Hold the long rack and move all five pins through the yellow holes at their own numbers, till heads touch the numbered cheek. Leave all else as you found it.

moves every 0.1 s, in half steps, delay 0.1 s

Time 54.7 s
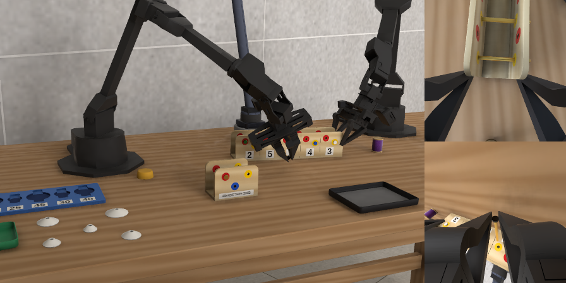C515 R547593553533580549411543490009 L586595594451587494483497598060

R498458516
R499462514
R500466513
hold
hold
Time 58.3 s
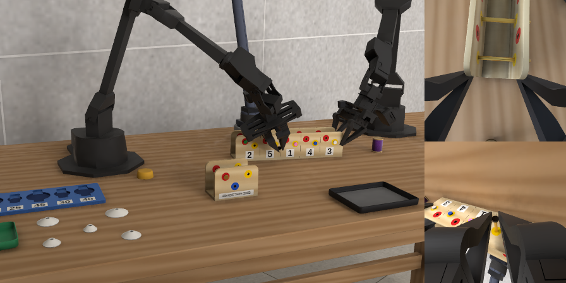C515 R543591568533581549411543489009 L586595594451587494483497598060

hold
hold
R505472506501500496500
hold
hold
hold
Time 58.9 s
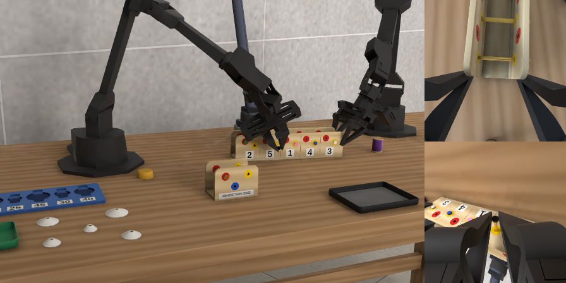C515 R543591568533581549410543490009 L586595594451587494483497598060

hold
R507474508
R507474510
R505474514
R506474515
R505474514
R505474514
R503474512
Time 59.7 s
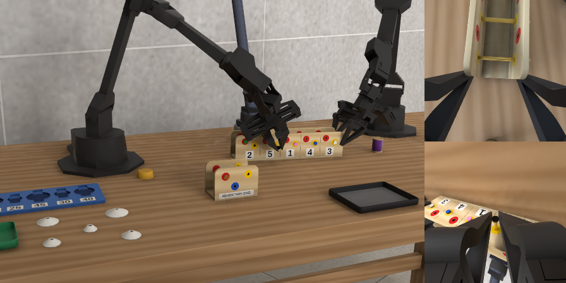C515 R543592569533581549410543490009 L586595594451587494483497598060

R505474514
R503472515
R503472515
R503472520
R500474523
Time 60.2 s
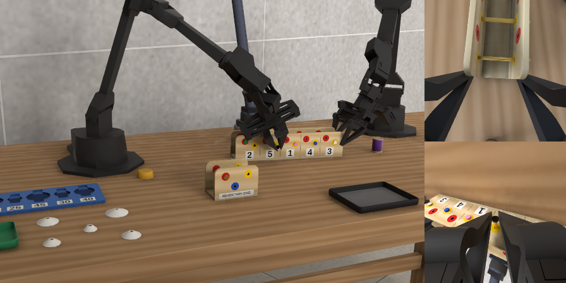C515 R542592571533581549410543490009 L586595594451587494483497598060

R501474526
R502476527
R502476527
R502476524
R501476521
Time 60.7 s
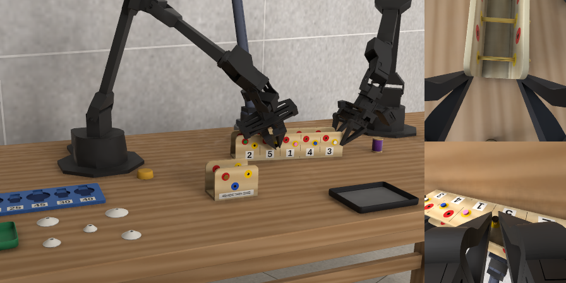C515 R542592574533581549410543490009 L586595594451587494483497598060

R501476521
R504476518501500496500
hold
hold
hold
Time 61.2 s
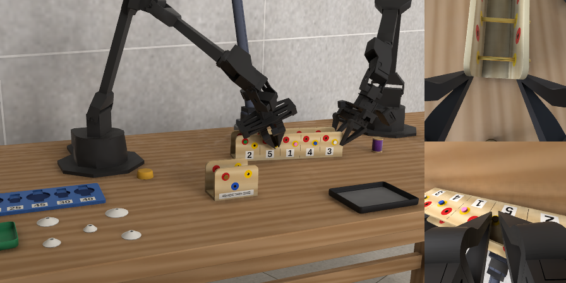C515 R541592575533581549410543491009 L586595594451587494483497598060

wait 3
R506476509499498494519
R507478500
R512480484499500494500
R513480467
R495476454
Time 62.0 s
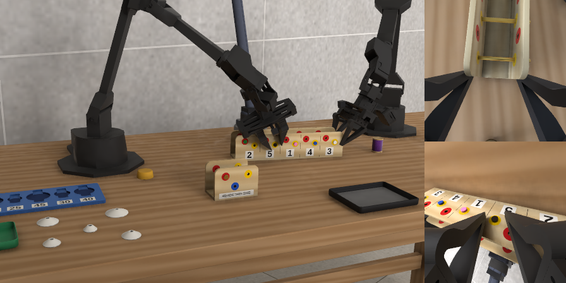C515 R541592575533581549410542490028 L586595594451587494483497598060

R471474445
R445474450500500497500
R427472460498500499500
R429472468498500499500
R434474475498500499500
